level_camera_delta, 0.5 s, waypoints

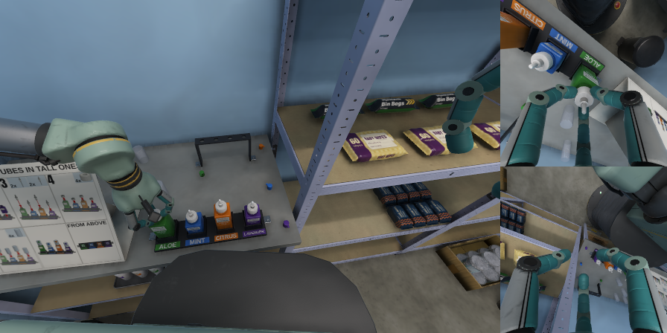R 227 130 118, 0 100 0, -100 0 -5, 45, tips 0 -31 147, 26 15 146, -26 15 146. L -245 465 238, 0 100 0, -28 0 -96, 23, tips 0 20 145, 17 -10 144, -17 -10 144. Base. Camera 1444, 0 76 65, 100 0 0

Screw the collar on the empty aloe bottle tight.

R500500500500500500501i500500500m500500500 L500499500500525500508t500505500i504498500m497499500
